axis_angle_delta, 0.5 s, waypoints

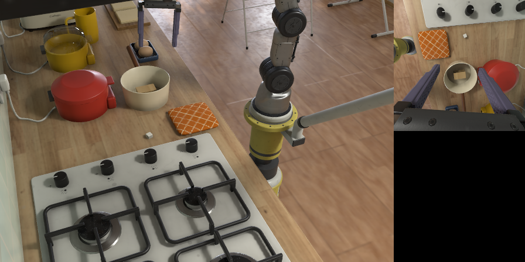R 353 -60 262, 12 8 -99, 98 -20 10, 79. Camera 644 949 849, -28 -70 -66, -93 37 1

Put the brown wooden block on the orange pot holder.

position: 0.1 -4.0 -5.8; rotation: 0.28 -0.23 -0.93 30.4; gripper: 5.3
